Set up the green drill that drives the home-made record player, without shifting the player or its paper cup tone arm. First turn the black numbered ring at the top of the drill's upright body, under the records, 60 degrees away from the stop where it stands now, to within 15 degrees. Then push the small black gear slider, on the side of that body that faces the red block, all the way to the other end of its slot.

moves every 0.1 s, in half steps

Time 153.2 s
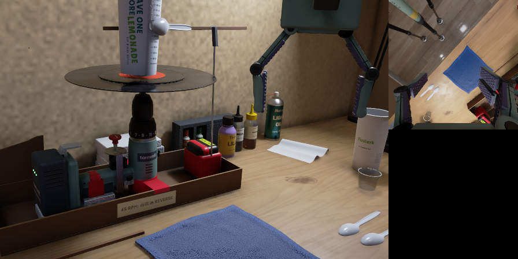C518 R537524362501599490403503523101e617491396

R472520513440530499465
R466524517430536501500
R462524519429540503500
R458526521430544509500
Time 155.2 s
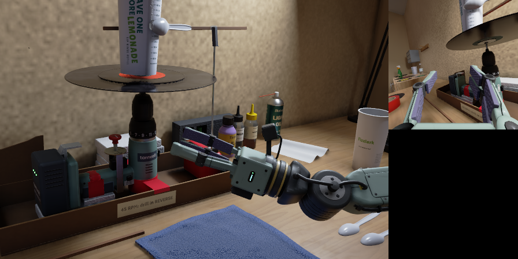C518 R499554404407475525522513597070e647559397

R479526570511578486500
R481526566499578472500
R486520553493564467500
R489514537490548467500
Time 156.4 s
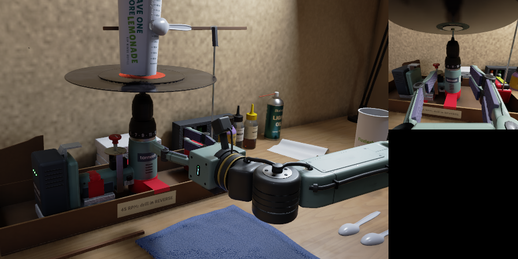C518 R492559421436500577577500564070e618550404

R448490543500518500500
R448492553500520500500
R450494560500516500500
R456496562500512500500
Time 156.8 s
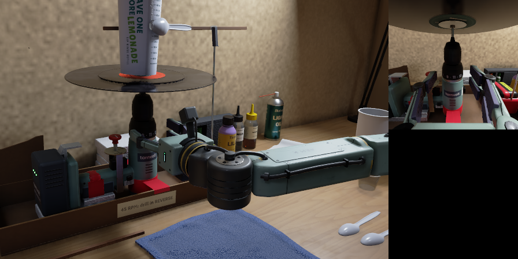C518 R483557431445500584584500555070e604550402

R464496558
R470498548
R480500532
R487500520
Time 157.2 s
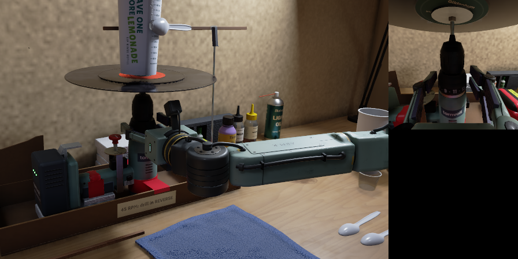C518 R476557441448500585585500552070e598549401

R494498511
hold
hold
hold
R500502500500500500477
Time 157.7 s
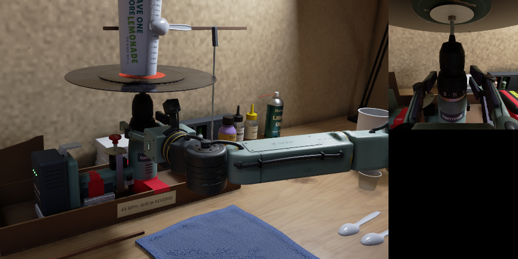C518 R476557442448500585585500552070e597549401

hold
hold
hold
hold
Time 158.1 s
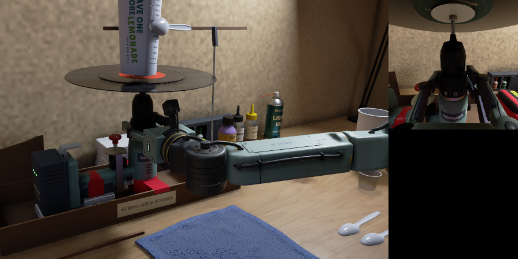C518 R476557442447500585585500553055e597549401

hold
hold
hold
R500500503500496500500
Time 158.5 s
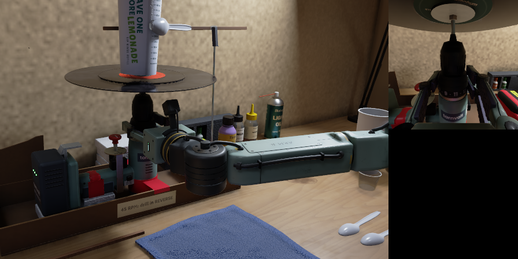C518 R476557442447500585585500553055e597549401

R500500503500488500500e522488507
R500500503500478500500
R500498503500472500500
R500498503500468500500
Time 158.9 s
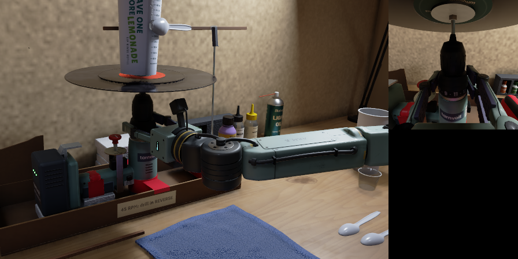C518 R475557442434500575575500566055e604547403

R499498502500466500500
R500498503500466500500
R499498502500466500500
R500498503500466500500
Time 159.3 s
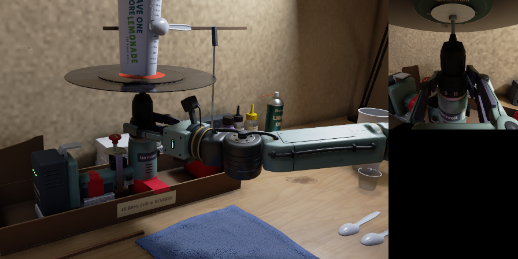C518 R475557441420500560560500580055e614546404

R500498503500466500500
R502498501500468500500
R502498501500470500500
R502498501500470500500
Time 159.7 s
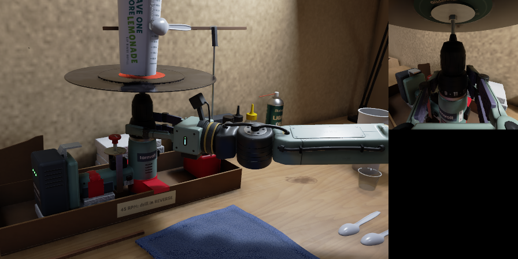C518 R475557441407500536536500593055e621548404

R502498501500472500500
R502498501500472500500
R500498503500472500500
R500498503500472500500
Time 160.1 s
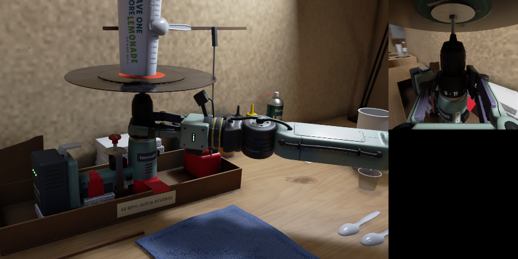C518 R475557441401500516516500599055e622555402

R500498503500474500500
R503498502502474501500
R503498502500478503500
R503498502502484501500
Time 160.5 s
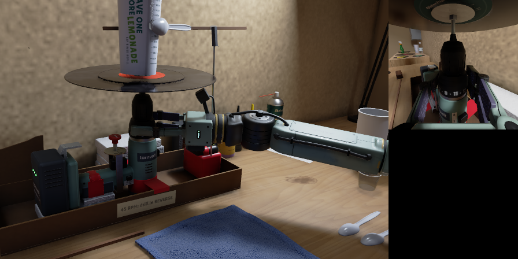C518 R475557441400500498498500600055e618560401

R503498502500494500500
hold
R503498502500500500500
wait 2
R503498502500500500514
hold
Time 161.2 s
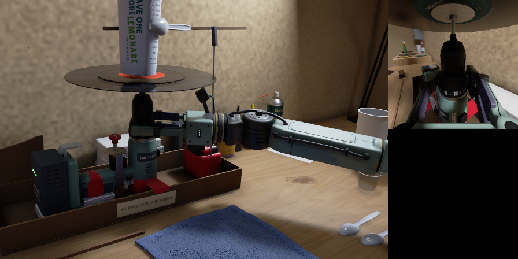C518 R475557441400500497497500600055e616560401

hold
hold
hold
hold
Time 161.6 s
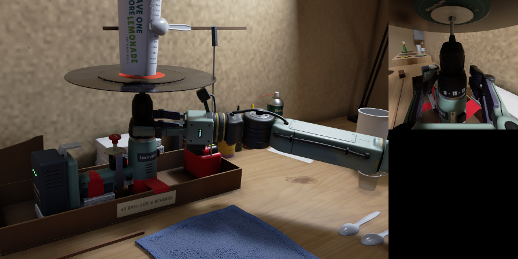C518 R476557442400500497497500600069e617560401

R508502499
R524504499
R542508498497504495500
R551516494493512487500
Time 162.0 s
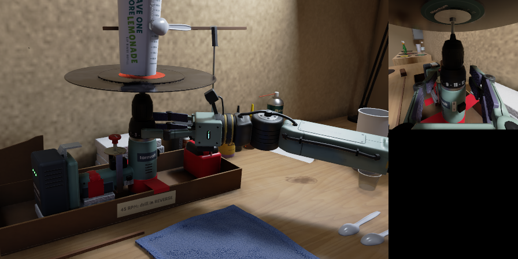C518 R480558441400501498498501600069e622560401

R547528489488516480500
R539540482484520475500
R526548480483520474500
R516550480484520472500
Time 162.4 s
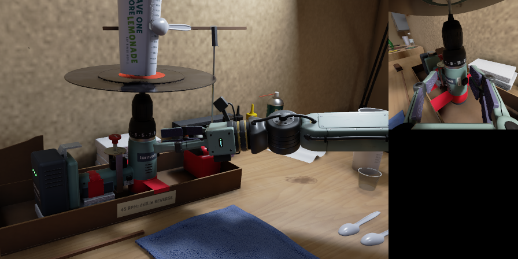C518 R488567438403519512514511598069e633542404

R505552481484520472500
R498550483484520472500
R494546488484520475500
R494532495488516480500
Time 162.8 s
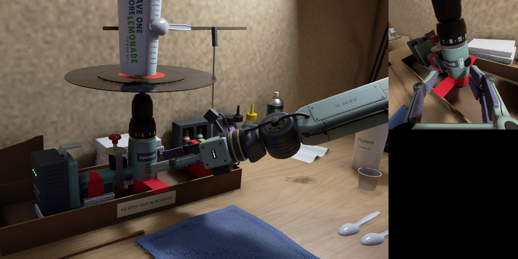C518 R488575435409536521528518594069e625517405

R494522498492512484500
R494516498
R496510499498502496500
hold
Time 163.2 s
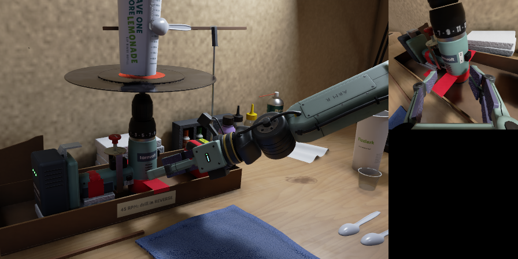C518 R487579435413543524535519592069e618509403

hold
R498500499
hold
hold
hold
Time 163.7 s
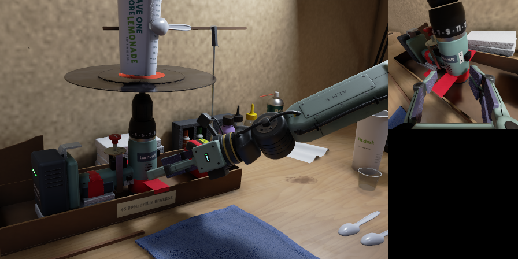C518 R487579435413544524535519592069e618509403

R487500500500502500500
R477500500
R479496501
R490490503
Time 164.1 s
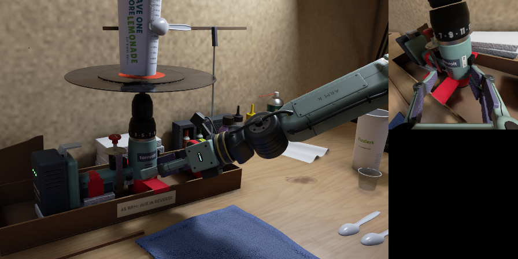C518 R484579435413544525536519591069e614509403

R498484503
R498482499
R498478499
R498484499
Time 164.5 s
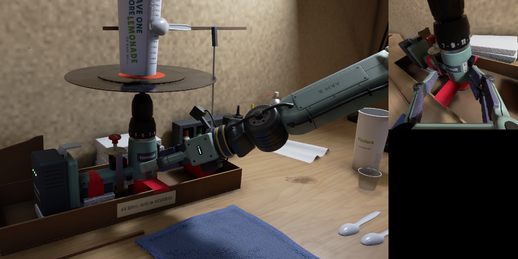C518 R484576435413544525536519591069e614506402

hold
hold
R514498495
R533500490
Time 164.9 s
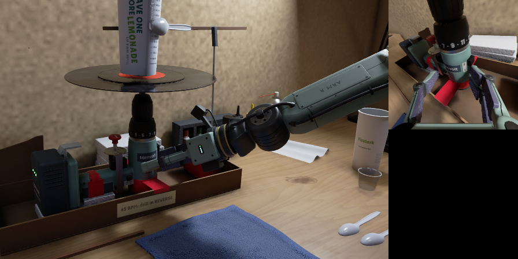C518 R484575435414544525536519591069e615505402

R566494481
R591484475
R599472471
R597466470500500500500
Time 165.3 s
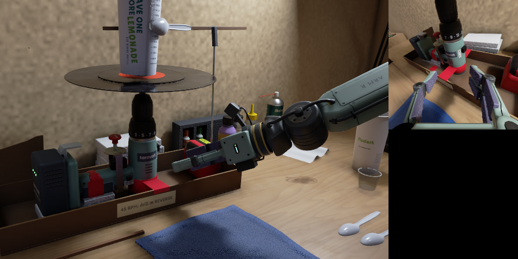C518 R503571429414544525536519591069e630500400

R581468475
R560476481
R533488490
R511496496
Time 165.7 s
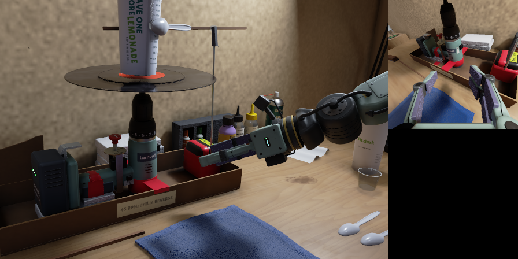C518 R514567426414543525536519591069e643495395

hold
hold
hold
R500500500
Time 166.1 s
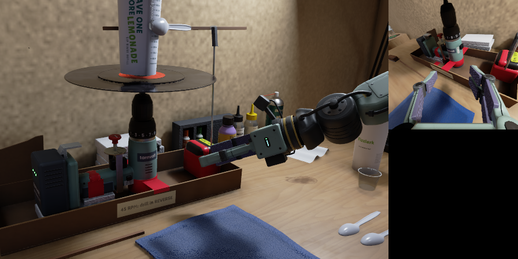C518 R513567426414544525536519591069e643495395

hold
hold
hold
hold
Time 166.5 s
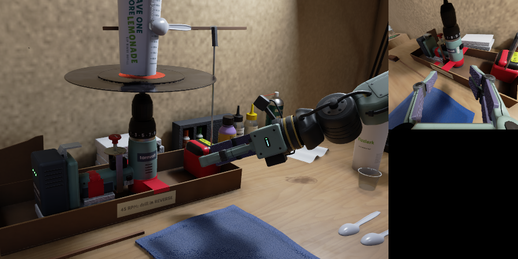C518 R513567426414544525536519591069e643495395

done
